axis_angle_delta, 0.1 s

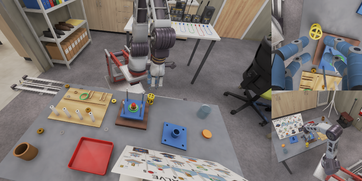R 684 -96 963, 0 -1 -100, 94 -34 0, 26, tips 18 -21 147, 18 20 146, -18 21 146, -18 -21 147. Base. Camera 1062 -397 1422, -60 31 -73, 43 90 4

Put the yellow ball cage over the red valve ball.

position: -0.1 0.3 -4.4; rotation: 0.99 0.00 -0.10 0.4; gripper: 2.6; thumb: 0.0 0.0 0.0; index: 0.0 0.0 0.0; middle: 0.0 0.0 0.0; ring: 0.0 0.0 0.0
base: 0.0 0.0 0.0
